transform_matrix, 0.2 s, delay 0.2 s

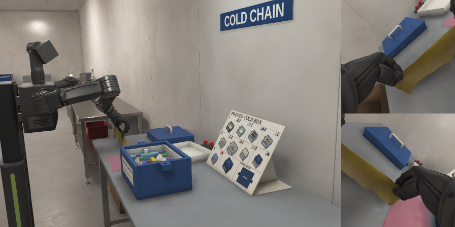R 478 38 117, 0 0 -100, 100 -2 0, 3, tips 14 34 102, 18 49 104, 4 51 104, -10 47 102, -23 48 92. L 481 228 118, 0 0 -100, -100 2 0, 0, tips 13 -36 102, 18 -48 105, 3 -47 104, -11 -45 103, -24 -46 92. Base. Camera 120 -1801 563, 33 92 -18, 94 -35 -4
right matrix: 0.023 1.000 0.003 0.478 1.000 -0.023 0.004 0.038 0.004 0.002 -1.000 0.117; gripper: 0.003; thumb: 0.014 0.034 0.102; index: 0.018 0.049 0.104; middle: 0.004 0.051 0.104; ring: -0.010 0.047 0.102; little: -0.023 0.048 0.092
left matrix: -0.023 -1.000 -0.001 0.481 -1.000 0.023 -0.003 0.228 0.003 0.001 -1.000 0.118; gripper: 0.000; thumb: 0.013 -0.036 0.102; index: 0.018 -0.048 0.105; middle: 0.003 -0.047 0.104; ring: -0.011 -0.045 0.103; little: -0.024 -0.046 0.092
base: 0.000 0.000 0.000

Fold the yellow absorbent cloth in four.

right matrix: 0.024 1.000 0.001 0.477 1.000 -0.024 0.002 0.038 0.002 0.001 -1.000 0.136; gripper: 0.000; thumb: 0.014 0.039 0.101; index: 0.017 0.045 0.103; middle: 0.004 0.050 0.104
left matrix: -0.023 -1.000 -0.002 0.480 -1.000 0.023 -0.003 0.229 0.003 0.002 -1.000 0.135; thumb: 0.014 -0.041 0.100; index: 0.018 -0.044 0.103; middle: 0.003 -0.048 0.104; little: -0.023 -0.046 0.092
